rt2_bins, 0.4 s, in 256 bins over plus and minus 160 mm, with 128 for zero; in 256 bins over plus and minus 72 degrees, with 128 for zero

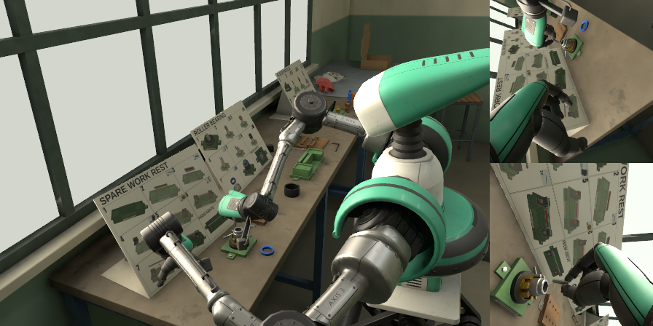R 481 -24 120, 18 -67 -73, 98 5 19, 0, tips 16 36 125, 17 54 126, 6 44 69, -10 41 61, -21 40 55. L 496 283 147, 42 7 -91, -2 100 6, 39, tips 15 -10 125, 15 -83 126, 6 -44 74, -10 -40 66, -22 -39 59. Base. Camera -14 896 782, 40 -81 -42, -90 -43 -3

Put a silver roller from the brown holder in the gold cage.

0 130 136 109 120 136 135 255 128 128 128 128 128 128 128 128 128 128 128 128 128 128 128 128 128 128 128 128 128 152 128 128 128 128 128 128 128 128 128 128 128 128 128 128 128 128 128 128
